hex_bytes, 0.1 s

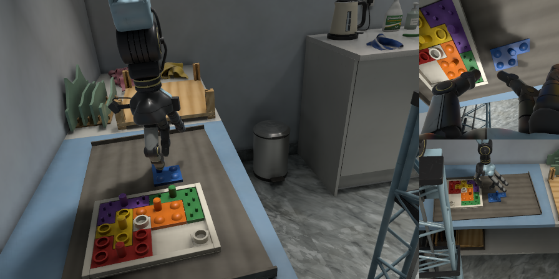R -145 393 683, 3 100 2, 10 -2 99, 35, tips 0 -30 176, 30 125 157, 0 28 178, -30 123 159. Camera 506, -3 46 89, 100 6 0

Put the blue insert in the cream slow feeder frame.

82A87C7FF8098115ECC54800800800800800800800800800800800800
